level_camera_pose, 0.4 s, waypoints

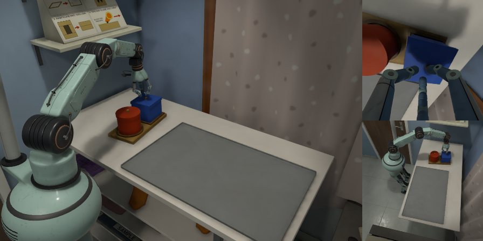R -225 685 1474, 10 99 7, 68 -12 72, 20, tips 0 -18 146, 16 9 146, -16 10 147. Base. Camera 862, -1 51 86, 100 2 0
R444671618510599507568488572020t500500500i500500500m500500500 B500500500

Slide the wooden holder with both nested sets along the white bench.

R430670600511599510565485574005t500507501i493496500m509494499
